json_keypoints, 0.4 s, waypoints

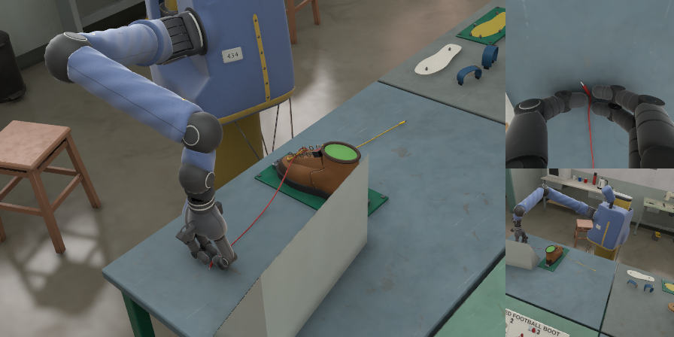R 844 -486 802, -3 3 -100, -95 -30 2, 6, tips 0 -15 158, 15 13 160, -15 14 160. Base. Camera 1942 -880 1911, -73 35 -59, 49 87 -9
{"arm": {"points": [848.0, -489.8, 921.9, 856.5, -482.1, 801.8, 831.9, -489.8, 802.3], "thumb": [0.0, -14.9, 158.2], "index": [15.2, 13.1, 159.6], "middle": [-15.2, 13.6, 159.9]}, "base": [0.0, 0.0, 0.000]}

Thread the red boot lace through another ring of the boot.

{"arm": {"points": [848.3, -489.9, 921.6, 853.9, -483.0, 801.5, 834.8, -489.0, 801.9], "thumb": [0.0, -9.0, 158.6], "index": [15.2, 7.1, 160.0], "middle": [-15.2, 7.3, 160.3]}, "base": [-0.1, 0.0, 0.000]}
